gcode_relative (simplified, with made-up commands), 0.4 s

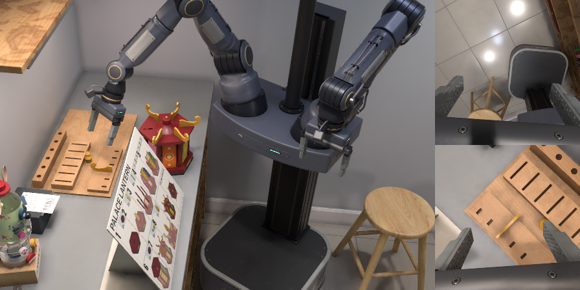R 502 -407 169, 41 -7 -91, -17 -98 0, 89. L 344 284 310, 0 0 -100, 0 -100 0, 110. Base. Camera 1508 696 1292, -66 -43 -62, -58 82 5

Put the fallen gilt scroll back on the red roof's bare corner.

T1 G91 G1 X0.0 Y4.3 Z-10.5 A1.4 B7.1 C-14.7 S89.2
T2 G91 G1 X0.1 Y0.3 Z-0.1
